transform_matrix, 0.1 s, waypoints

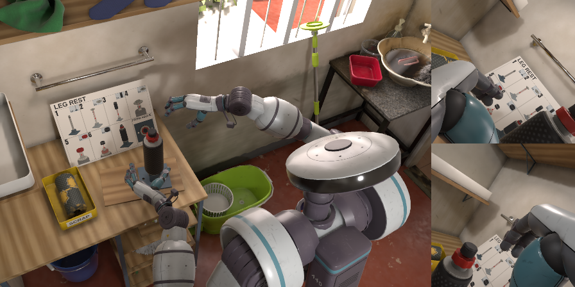R 707 43 1149, 35 45 -82, 52 64 57, 80, tips 21 8 153, 30 108 155, 6 108 154. L 636 210 1010, 82 -54 -17, -55 -84 1, 118, tips 22 12 152, 30 -127 154, 6 -127 154. Base. Camera -284 595 2348, 52 -39 -76, -52 -85 8
right matrix: -0.780 0.521 0.347 0.707 0.626 0.636 0.452 0.043 0.015 0.570 -0.821 1.149; gripper: 0.080; thumb: 0.021 0.008 0.153; index: 0.030 0.108 0.155; middle: 0.006 0.108 0.154
left matrix: 0.147 -0.547 0.824 0.636 -0.079 -0.837 -0.541 0.210 0.986 0.015 -0.166 1.010; gripper: 0.118; thumb: 0.022 0.012 0.152; index: 0.030 -0.127 0.154; middle: 0.006 -0.127 0.154
base: 0.000 0.000 0.000

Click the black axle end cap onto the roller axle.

done
